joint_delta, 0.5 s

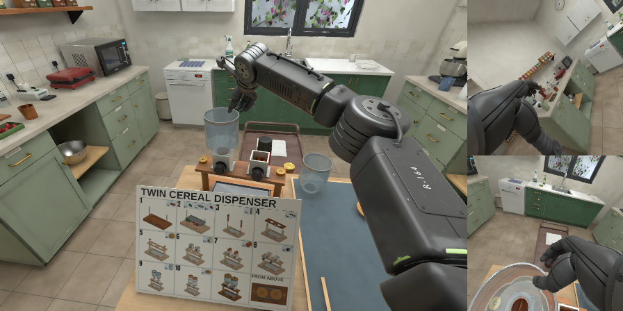R joints 100 35 -87 55 70 -70 80, 733 -285 372, 25 37 -90, 67 -73 -11, 28, tips 13 19 104, 18 59 105, 3 60 105, -11 60 102, -23 61 92. L joints 132 70 -115 116 50 -61 66, 575 329 451, 50 9 -86, -85 -15 -50, 81, tips 13 26 94, 17 -104 94, 3 -105 96, -10 -105 93, -25 -101 75. Torso joints 849. Base. Head -23 36. Camera 136 -34 655, 74 -31 -59, -39 -92 0

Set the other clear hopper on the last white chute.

R554502526356503453416501t499499500i500500500m500499500r500500500l500500500 Li500500500m500500500r500500500l500501500 B500500500
